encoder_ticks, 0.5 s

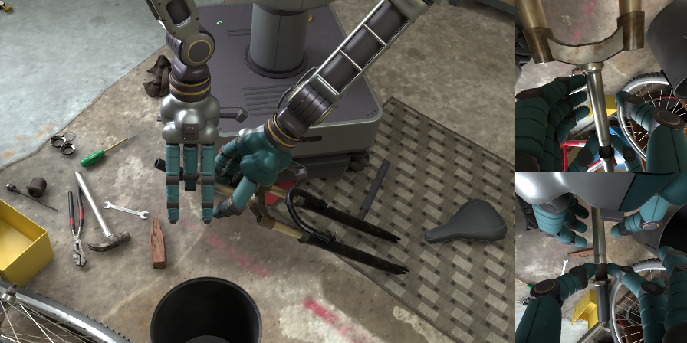R joints 31 75 1 105 40 -24 -65, 529 -337 383, 14 -4 -99, 98 -13 14, 16, tips 0 -24 231, 37 124 232, 0 20 234, -37 124 232. L joints 7 108 19 69 127 -10 25, 546 -262 309, -4 -51 -86, 96 -25 10, 59, tips 0 45 232, 37 -41 235, 0 -42 235, -37 -38 235. Torso joints 14. Camera 1372 -420 1402, -62 18 -76, 20 98 7
2403,2900,2056,3241,2498,1775,1311,16,0,-24,231,37,124,232,0,20,234,-37,124,232,2130,3281,2264,2832,3489,1934,2331,59,0,45,232,37,-41,235,0,-42,235,-37,-38,235,14

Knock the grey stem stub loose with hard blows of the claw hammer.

2412,2902,2059,3239,2485,1774,1311,1,0,-8,224,37,124,232,0,-8,222,-37,124,232,2135,3254,2256,2864,3487,1940,2339,59,0,45,232,37,-42,235,0,-42,235,-37,-42,235,15
